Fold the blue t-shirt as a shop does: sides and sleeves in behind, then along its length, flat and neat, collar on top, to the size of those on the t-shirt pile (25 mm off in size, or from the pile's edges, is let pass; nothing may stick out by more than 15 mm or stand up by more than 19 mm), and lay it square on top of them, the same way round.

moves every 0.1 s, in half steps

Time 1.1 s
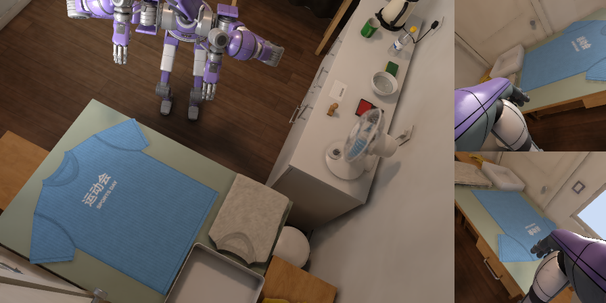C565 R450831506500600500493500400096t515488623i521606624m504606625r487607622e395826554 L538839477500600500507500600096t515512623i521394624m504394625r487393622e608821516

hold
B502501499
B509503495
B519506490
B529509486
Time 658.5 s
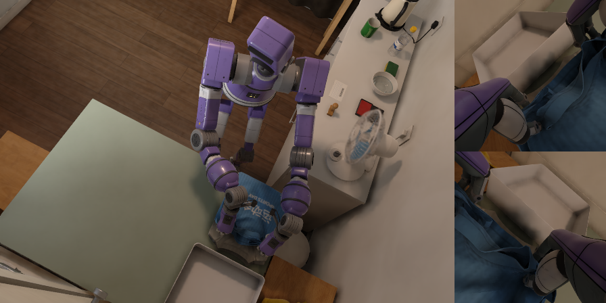C565 R568887336505599517474517405004t515541622i520561625m504560625r487558622e539849417 L609887317510599513560483578005t521460623i523439626m504441625r488443622e640837398

R498500493498500501500t500489502i502501500m500502500r500504500 L496500493497500503500t492508502i498500499m501497500r500496500
R500500494496500501500t500485501i502507500m500507500r500506500 L498502493t494511500i498495499m500492500r500493500
R500500494t500496500i500502500m500502500r500502500 L497500495498500501500t496506500i498498499m500498500r500498500
R497502495498500501500t500493500i500507500m500507500r500507500 L495500495496500501500t497511499i499493500m500494500r500493500
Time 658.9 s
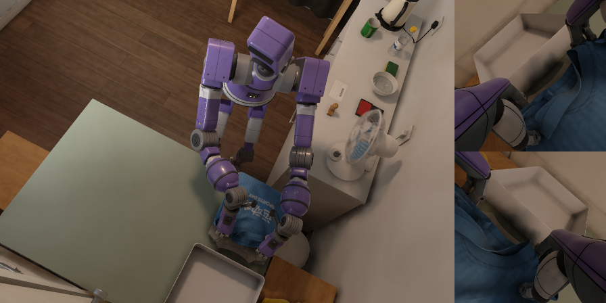C565 R568887334504599514473515405025t515526624i522566625m504566625r487566622e539849417 L608887315509599512560485579023t513473625i520435625m504434625r487436622e639837398

R498500493498500501500t500499500i499502500m500502500r500503500 L495500495t500503500i501497501m500499500r500497500
R500502494t500494500i500507500m500507500r500507500 L495500495498500501500t502505500i501493501m500493500r500492500
R500502494498500501500t500498500i500502500m500502500r500503500 L495500495497500503500t503500500i501497500m500497500r500496500
R498500493496500501500t500493500i500507500m500507500r500507500 L495502495t502505500i500493500m500492500r500492500
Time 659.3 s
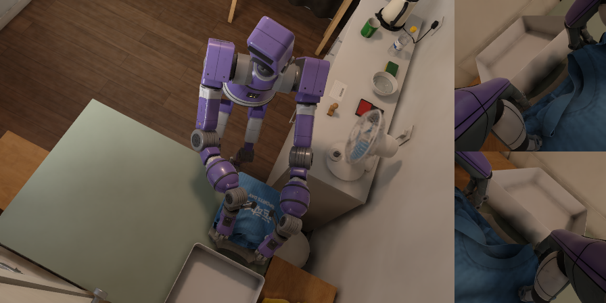C565 R568888333503599513473513405034t515522624i521572625m504571625r487572622e539849417 L607887314507599509560488579035t514479624i521429626m504429625r487429622e639837398

R498500493t500493500i500507500m500507500r500507500 L495502495498500501500t501506500i500493500m500492500r500492500
R498500493498500499500i500506500 L495498495498500501500
R500500494498500499500 L497500495
hold
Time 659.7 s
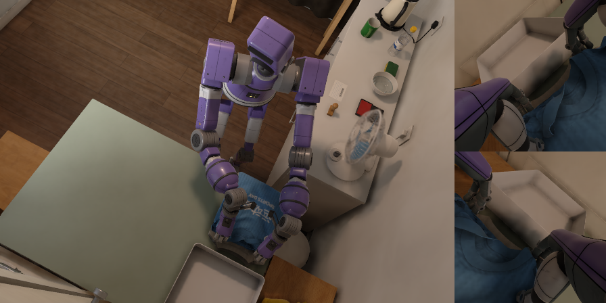C565 R567888331503599511473511404047t514516624i521578625m504578625r487579622e539849416 L606888313506599508560490579047t515484624i521422626m504422625r487421622e638836398

hold
L500500500
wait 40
R498500499498500501500t501501500r500499500 L500500500498500501500t500499500i500501500m500501500r500501500
R496500499493500502500i500499500m500499500 L499504504492500506500
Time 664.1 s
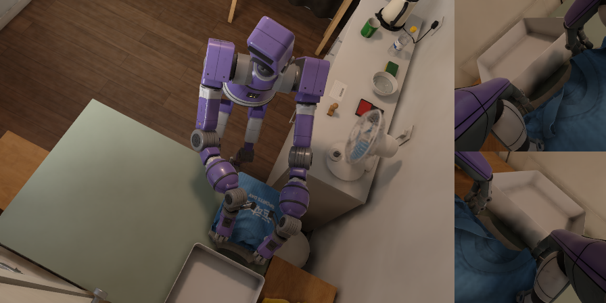C565 R567888331503599510473510404048t515515624i521578625m504578625r487579622e539849417 L606887313506600507560490579047t515484624i521422626m504421625r487421622e638836398

R496500499489500503500t500502500i500498500m500497500r500498500 L500506508489500510500t500498500i500502500m500503500r500503500
R495498497486500505500t500506500i500497500m500499500r500495500 L497506505484500512500t500493499i500504499m500502499r500506500
R493496496482500506500t500502500i500498500m500498500r500497500 L491500496482500514500t501485498i500508499m500504499r500506500
R491500496480500505500t500506500i500496500m500498500r500495500 L490502491482500514500t502476495i500513498m500506499r500505500
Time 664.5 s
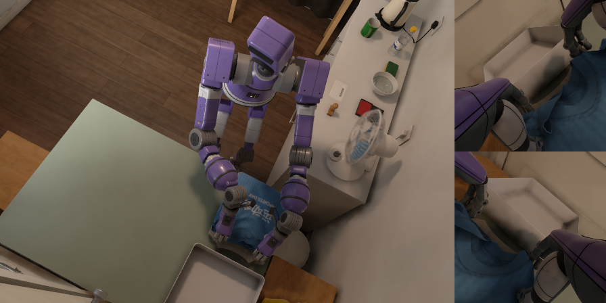C565 R566887330500600500473500404041t515519624i521576625m504577625r487575622e537852419 L605888313498600497561504579037t515478624i521427625m504424625r487426622e642844403

R493500496478500505500t501516497i500490498m500494499r500495500 L488498489482500514500t502474493i500515497m500508499r500504500
R491498496478500507500t500501500i500499500m500500501r500499500 L491498487481500516500t501484495m500507499r500505500
R491498496478500507500t501511498i500493499m500496499r500496500 L491496485479500515500t500495499i500505499m500505499r500505500
R491500496478500507500t501518495i499489498m500493499r500496500 L492496483479500515500t499505502i500499500m500501500r500502500
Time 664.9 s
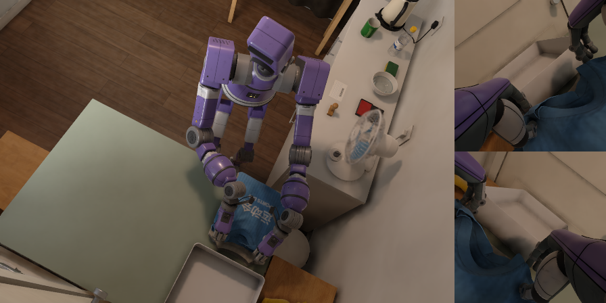C565 R564887329496599486473486405030t515527623i521570625m504574625r487572622e534855424 L603888310489598485560519578006t517457619i521439623m504432624r487431622e643848406

R491500496476500506500t502522493i499486497m500491498 L491498485481500516500t499513504i500495502m500499501r500499500
R491502496478500507500t501515496m500493499r500495500 L492498483484500514500t498517505i500492502m500497502r500497500
R491502494480500505500t500503500i500497500r500495500 L492500483484500512500t499514504i500494502m500499502r500499500
R491502494484500504500t499496502i500501501m500499500r500498500e487506511 L491500485485500511500t499507502m500500501
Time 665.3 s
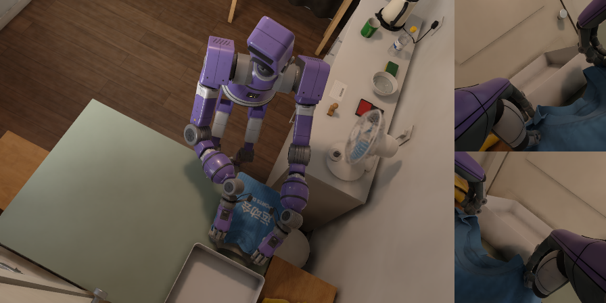C565 R562887327492595470475469408001t517545619i520559623m504565623r487566622e532859428 L601887306479594473557534575024t515471624i521433625m504431625r487431622e642850408

R491500494486500505500t499487504i501504502m500502501r500501500 L493502488487500509500t500501500i500501500m500502500r500501500
R493500496489500503500t498483505i501508502m500503502r500504500 L495500488492500506500
R497502497t499485504 L496498491495500503500
R499500498498500501500m500502501 L497498495
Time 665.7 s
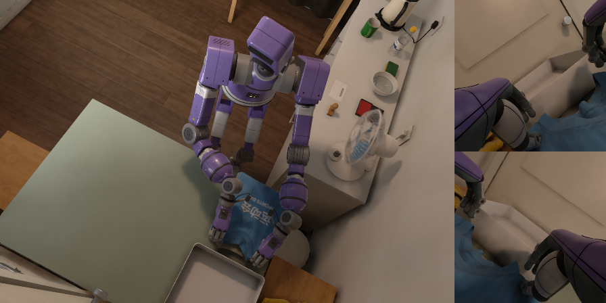C565 R561887326489592462475460412021t515530624i521566625m504567625r487567622e530859429 L599887303473590465555544571026t515474624i521433625m504433625r487432622e641850408

hold
R500500500
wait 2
R500504500 L500504500
R500508500 L501508498
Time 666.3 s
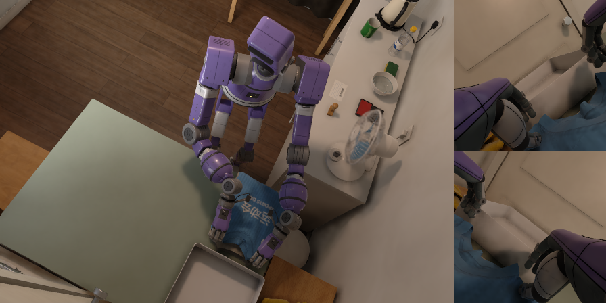C565 R560887325489592461476460412026t515526625i521567625m504568625r487568622e530859429 L599887303474590465555544571026t515474624i521433625m504433625r487432622e641850407

R500510500 L501510498
R500510500 L500508500
L502506501
hold
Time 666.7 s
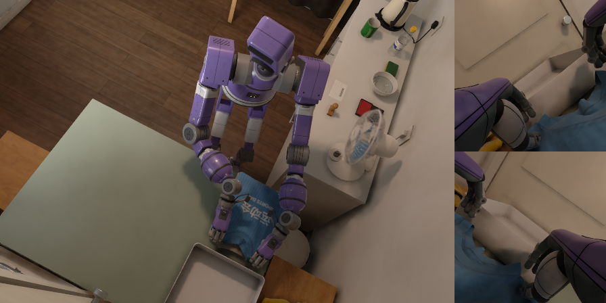C565 R560888325489592461475460412025t515527624i521567625m504568625r487568622e530860429 L599888303473590465555544571026t515473624i521433625m504433625r487432622e640849407

Rt500499500
hold
Lt499502501
Rt500498500
hold
hold
Lt499503501
Rt500498501
Rt500497501
Lt499503500
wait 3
Lt499504500
hold
hold
